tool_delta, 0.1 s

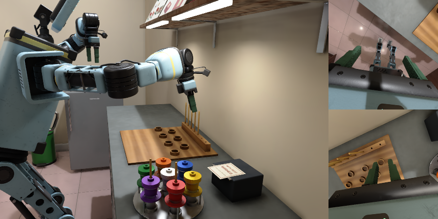R 124 255 996, 27 96 2, 8 0 -100, 26. L -391 91 1392, 0 100 0, 57 0 -82, 110. Base. Camera 456, 0 26 97, 100 -1 0

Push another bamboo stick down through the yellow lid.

R522450508503500490500 L500500501500500500500 B500500500
